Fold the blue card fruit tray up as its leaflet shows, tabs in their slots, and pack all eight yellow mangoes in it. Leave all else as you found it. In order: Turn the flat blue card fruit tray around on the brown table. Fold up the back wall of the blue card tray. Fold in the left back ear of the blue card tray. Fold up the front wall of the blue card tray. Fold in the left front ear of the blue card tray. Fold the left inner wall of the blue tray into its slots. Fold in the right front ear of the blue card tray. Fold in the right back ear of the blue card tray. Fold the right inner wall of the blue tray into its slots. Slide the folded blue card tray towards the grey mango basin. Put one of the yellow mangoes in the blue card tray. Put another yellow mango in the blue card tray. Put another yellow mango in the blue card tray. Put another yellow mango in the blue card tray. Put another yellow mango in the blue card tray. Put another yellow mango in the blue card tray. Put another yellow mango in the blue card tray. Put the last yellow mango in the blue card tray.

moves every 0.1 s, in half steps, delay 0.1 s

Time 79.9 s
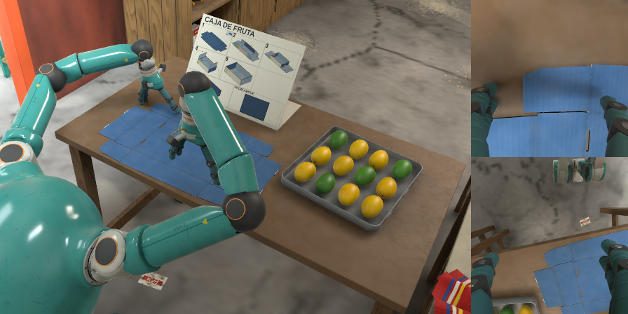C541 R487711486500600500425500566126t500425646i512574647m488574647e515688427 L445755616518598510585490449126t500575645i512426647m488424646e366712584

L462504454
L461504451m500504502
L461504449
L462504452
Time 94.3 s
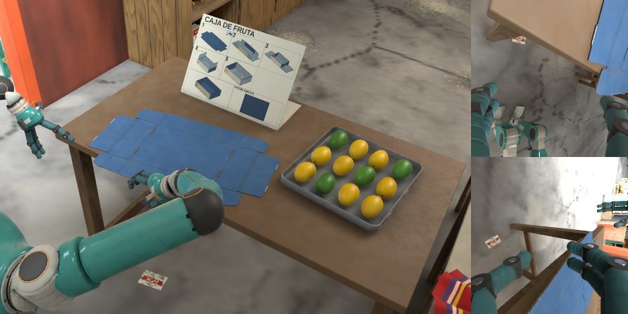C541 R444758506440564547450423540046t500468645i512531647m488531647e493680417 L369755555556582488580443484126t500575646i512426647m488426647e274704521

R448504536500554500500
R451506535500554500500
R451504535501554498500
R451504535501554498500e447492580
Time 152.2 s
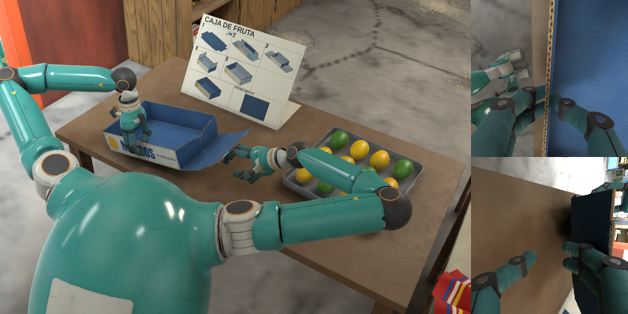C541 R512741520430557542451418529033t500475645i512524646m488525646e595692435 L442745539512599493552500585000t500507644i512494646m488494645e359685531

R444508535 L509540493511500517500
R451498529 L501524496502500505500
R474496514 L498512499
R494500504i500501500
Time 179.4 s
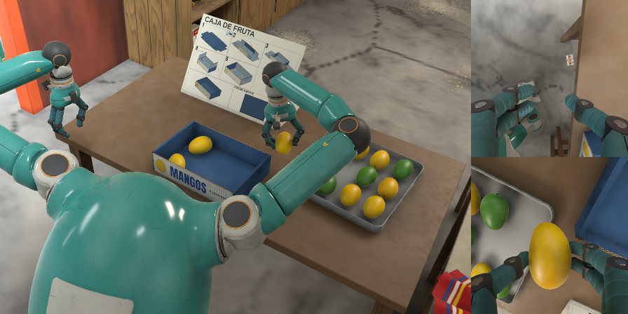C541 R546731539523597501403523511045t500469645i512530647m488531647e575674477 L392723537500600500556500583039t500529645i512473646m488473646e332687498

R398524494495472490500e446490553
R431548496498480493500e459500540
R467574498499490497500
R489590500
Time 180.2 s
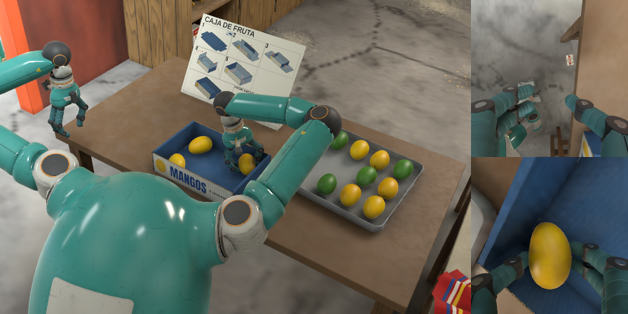C541 R523754537531595503406531489045t500469645i512530647m488531647e564680493 L393723537500600500556500583039t500529645i512473646m488473646e332687498

hold
hold
R500500500t500506499i500495499m500495499
R500498500t500499500i500500501m500500501
R500496500t500499500i500502500m500502500
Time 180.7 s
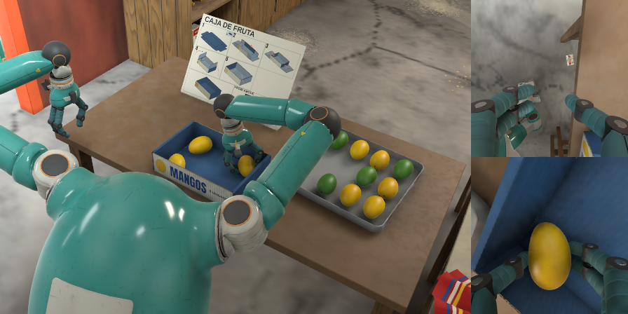C541 R523754537531595504406531489045t500469645i512530647m488531646e564681493 L392723537500600500556500583039t500529645i512473646m488473646e332687498

R498484499t500498500i500503500m500503500
R490444498t500497500i500504500m500503500e493468491
R489406500t500493500i500508500m500507500e492452482
R523412506503506503500m500506500
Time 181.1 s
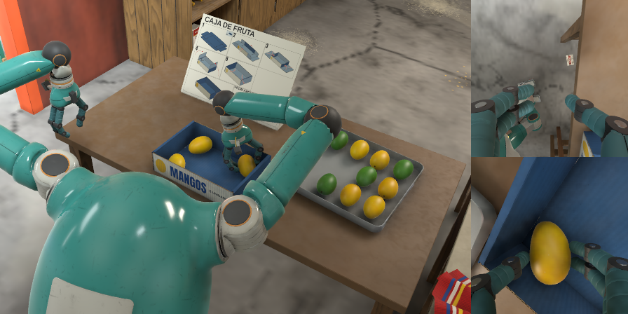C541 R522749537531595504406531489051t500466645i512533647m488534647e563678492 L393723537500600500556500583039t500529645i512473646m488473646e332687498

R565442516507512505500m500504500
R602472525510518508500
R619492529512522509500e557514444
R627500530512524509500e552518447
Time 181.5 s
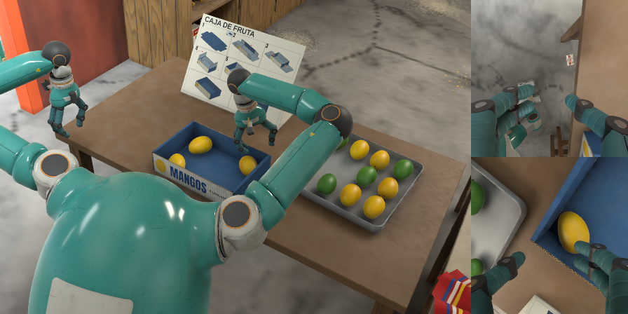C541 R534735541527596506404528498063t500460646i512540647m488539647e570674484 L392723537500600500556500583039t500529645i512473646m488473646e332687498

R627500532514524509500e543518452
R629500531514524509500e537520458
R629500531514524509500e529522468
R627500532514524509500e520520480
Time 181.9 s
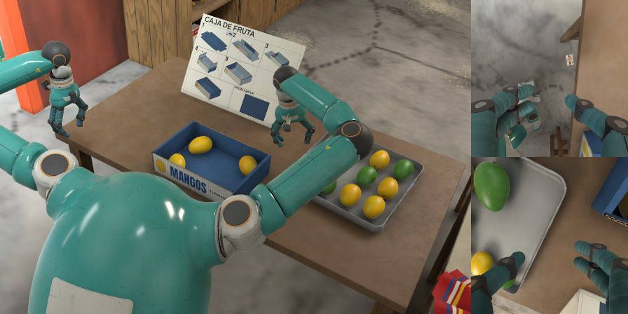C541 R562735548522597510404520518063t500460645i512540647m488539647e580678473 L392723537500600500556500583039t500529645i512473646m488473646e332687498

R627500532514524509500e513516488
R627500532514524509500e507516498
R627500532514524509500e500518511
R619502531512522507500
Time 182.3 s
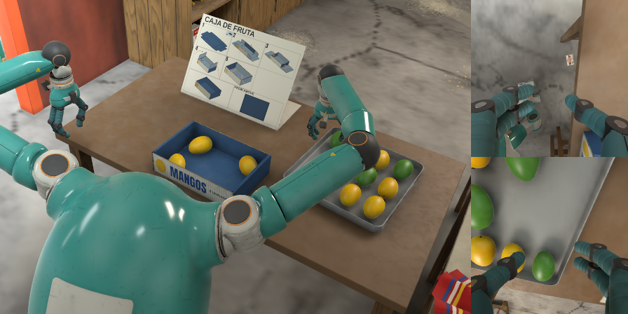C541 R590735555516597516408510537063t500460645i512540647m488539647e583682471 L392723537500600500556500583039t500529645i512473646m488473646e332687498

R610504530512520507500
R580528526511514506500
R548556520506508502500
R522548515503504499500
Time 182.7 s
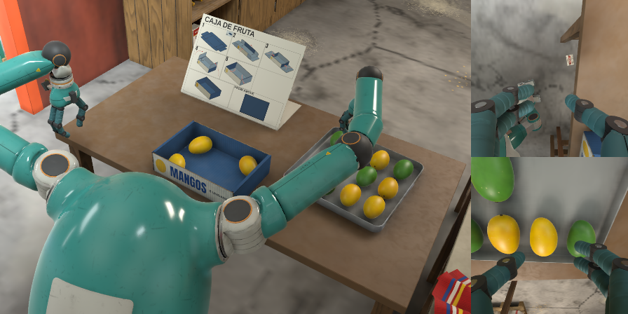C541 R613738560513597521414500551063t500460645i512540647m488539647e581688478 L392723537500600500556500583039t500529645i512473646m488473646e332687498

R506520507
hold
hold
R501532503t500503500i500497500m500497500
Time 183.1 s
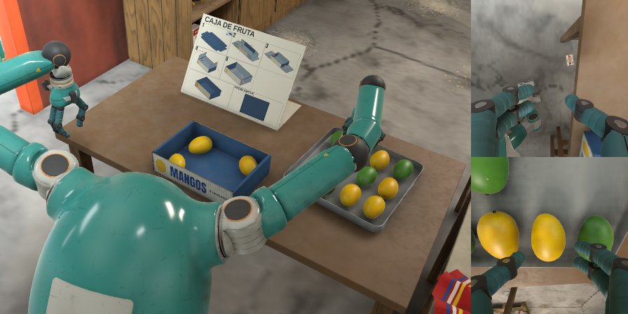C541 R616744562514597522415500552063t500460645i512540647m488539647e581692480 L392723537500600500556500583039t500529645i512473646m488473646e332687498

R503560503t500505500i500495500m500495500
R503556503t500505500
R501532503t500505500i500495500m500495500
R500514500t500505500i500494500m500495500
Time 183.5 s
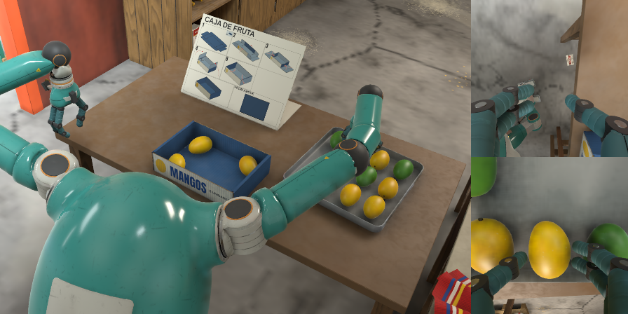C541 R617753562514597522415501552055t500463646i512536647m488536647e582696480 L393723537500600500556500583039t500529645i512473646m488473646e332687498

R500504500t500501500m500495500
Rt500499500i500494500m500500499
Rt500504499i500498499m500497499
Rt500510498i500495499m500494499
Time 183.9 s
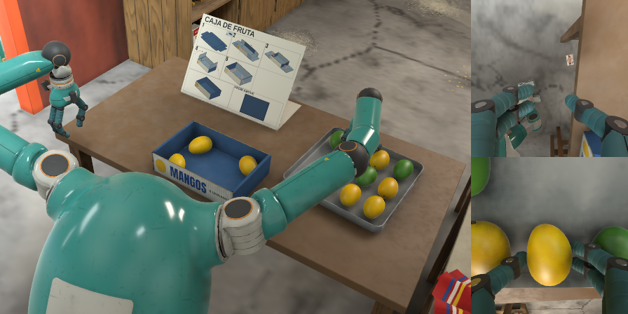C541 R617755563514597522415500552051t500464646i512532647m488533647e582697480 L392723537500600500556500583039t500529645i512473646m488473646e332687498

R500494500t500516497i500492498m500490499
R498456495i500491498m500490498e498474495
R493414491t500514497i500489498m500488498e495452490
R485396484
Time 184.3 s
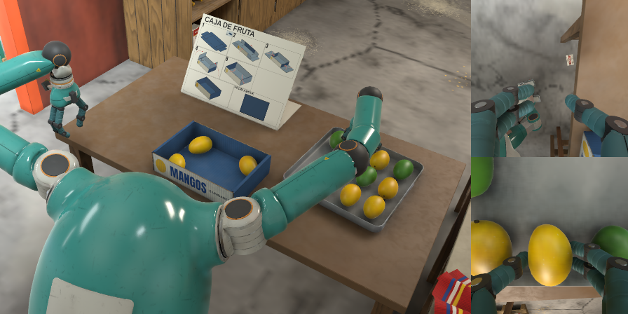C541 R617751562514597522415500552047t500468645i512531647m488533647e582695480 L393723537500600500556500583039t500529645i512473646m488473646e332687498

R471408481498504499500
R445440471494510498500
R414470462493516497500
R396488453491520497500
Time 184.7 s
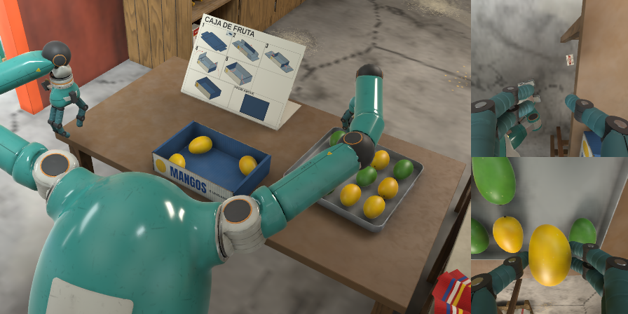C541 R610733558515597520416502555045t500468645i512530647m488531646e582685474 L392723537500600500556500583039t500529645i512473646m488473646e332687498

R386496451491522497500
R380500451489524496500e497476484
R382500450489524496500e491474495
R380500451489524496500
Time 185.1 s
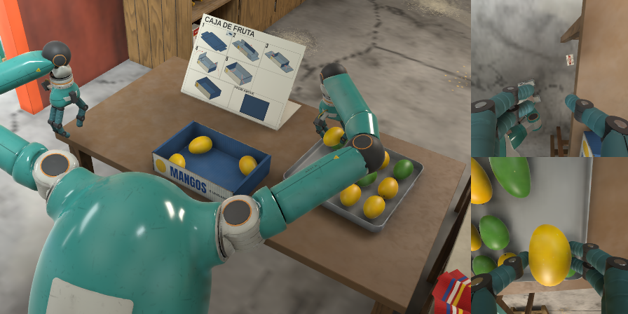C541 R586731547521597512427508567045t500468645i512530647m488531646e584680467 L392723537500600500556500583039t500529645i512473646m488473646e332687498

R380502451489524496500
R380502451489522496500
R380500451490522498500e470476534
R381500452490524498500e462472539
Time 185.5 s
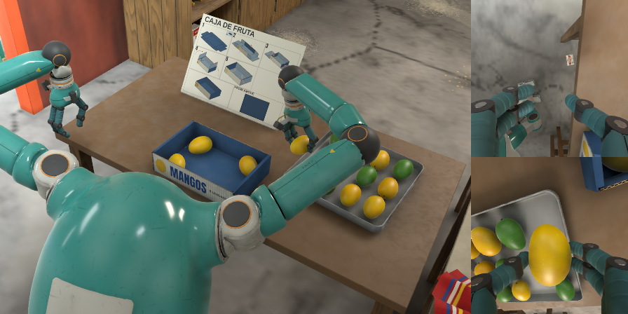C541 R560731536527596501440516578045t500468645i512530647m488531646e581676470 L392723537500600500556500583039t500529645i512473646m488473646e332687498

R380500451489524496500
R381502452489524496500
R380500451489524496500
R381500452489524496500
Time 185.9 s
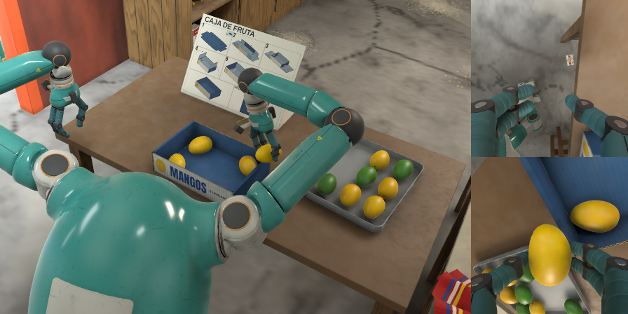C541 R534731525529595490455523586045t500468645i512530647m488531646e571670479 L392723537500600500556500583039t500529645i512473646m488473646e332687498

R385504453491522497500e431476549
R409526464492518499500e442488542
R439550475494512500500
R468578488
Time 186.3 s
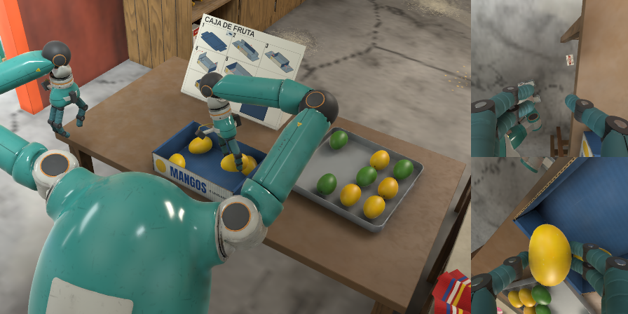C541 R511733515530593479470530591045t500468645i512530647m488531646e558666490 L392723537500600500556500583039t500529645i512473646m488473646e332687498

R490590498499502502500
R499580502
R500560500
R498530499e497512507
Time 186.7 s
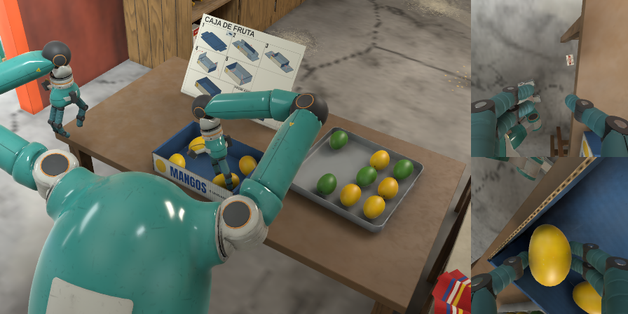C541 R507751513529593477472531591045t500468645i512530647m488531646e555674497 L393723537500600500556500583039t500529645i512473646m488473646e332687498

R500508500e496498500
hold
hold
R500500500t500510498i500493499m500493499
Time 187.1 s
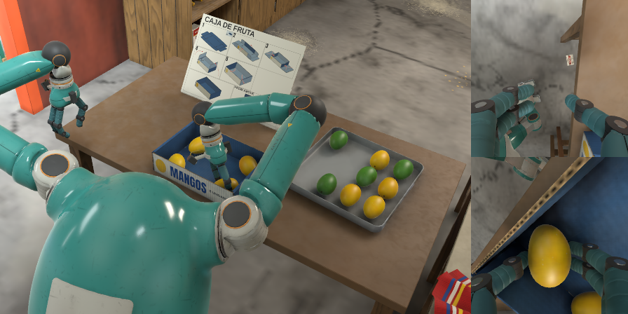C541 R507755513529593477472531591045t500468645i512529647m488531646e555675497 L392723537500600500556500583039t500529645i512473646m488473646e332687498

R499498502t500503500i500498500m500498500
R497496503t500499500i500501500m500501500
R497486503t500498500i500502500m500502500
R491446507t500497500i500503500m500503500
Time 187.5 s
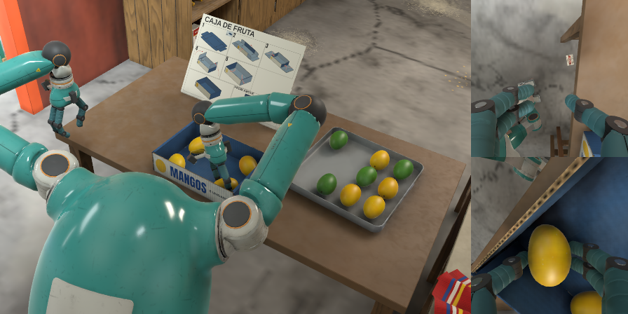C541 R507754514529593477472531591048t500467646i512531647m488532647e554675497 L392723537500600500556500583039t500529645i512473646m488473646e332687498

R491410512t500496500i500504500m500504500
R521412506501494503500t500494500i500508500m500506500
R561438497502486507500i500507500e554476446
R599468492503480510500e585496425
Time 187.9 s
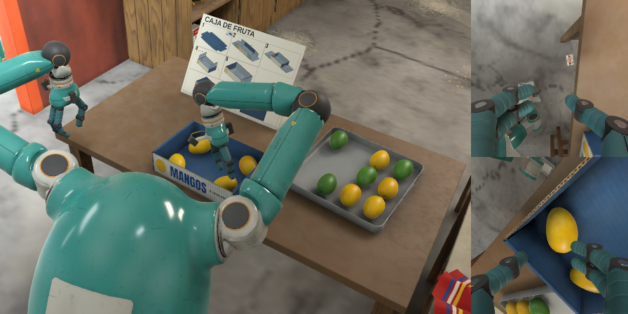C541 R509738515528594479469529590058t500462646i512537647m488537647e556669493 L392723537500600500556500583039t500529645i512473646m488473646e332687498

R621490490504476512500i500502500e599518411
R628502488503474514500e600530398
R629500491505472515500e587534393
R629500491506472513500e572536392
